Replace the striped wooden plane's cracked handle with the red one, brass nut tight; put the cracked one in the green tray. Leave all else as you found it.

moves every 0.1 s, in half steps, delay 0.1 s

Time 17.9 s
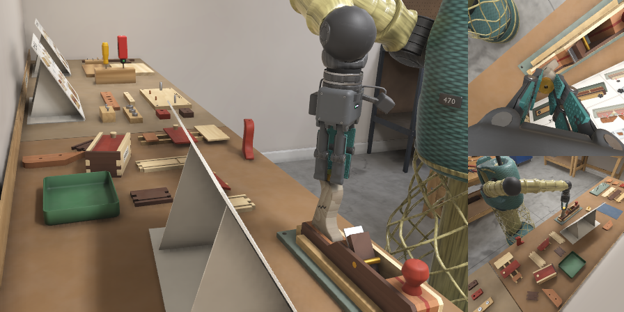C519 R547572443500600500457500410023e526478556

R502498500500392500500e482536508
R502498500500392500500
R500498500500392500500e482538506
R500498498500392500500
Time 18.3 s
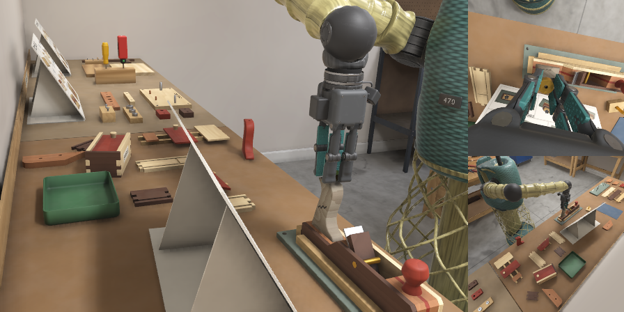C519 R547572444500600500534500406023e522485557

R500498498500392500500e486532504
R502498498500394500500e488532504
R502498500500398500500e488532504
R502498500500396500500
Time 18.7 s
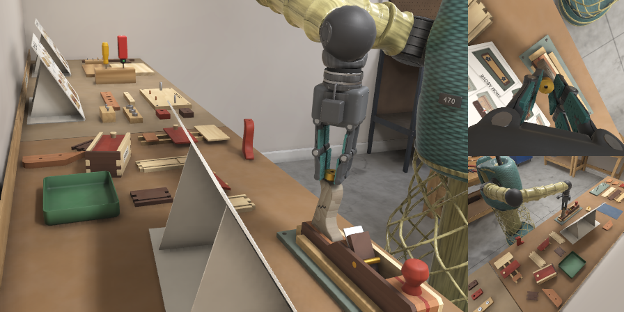C519 R547572443500600500591500458023e519492558

R500498500500396500500e492524502
R502498500500398500500e492528500
R502498500500398500500
R500498500500396500500e494522500
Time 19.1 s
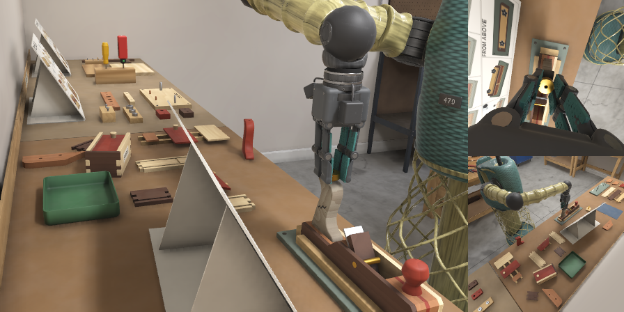C519 R547572443500600500594500533023e517498559

R502498500500396500500e494524498
R500498500500398500500e494524500
R500498500500398500500e494522500
R502498500500398500500e496520498
